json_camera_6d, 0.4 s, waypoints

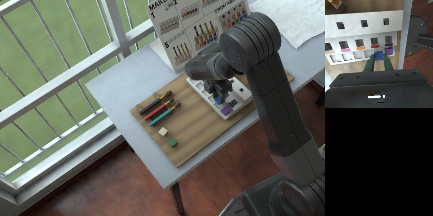R 205 -37 1341, 20 56 80, 58 59 -56, 25. Base. Camera 1251, -10 -47 -88
{"arm": {"position": [0.205, -0.037, 1.341], "rotation": [0.790, -0.576, 0.211, 0.582, 0.594, -0.556], "gripper": 0.025}, "base": [0.000, 0.000, 0.000]}

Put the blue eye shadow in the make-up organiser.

{"arm": {"position": [0.205, -0.028, 1.351], "rotation": [0.788, -0.577, 0.214, 0.584, 0.591, -0.557], "gripper": 0.000}, "base": [0.000, 0.000, 0.000]}
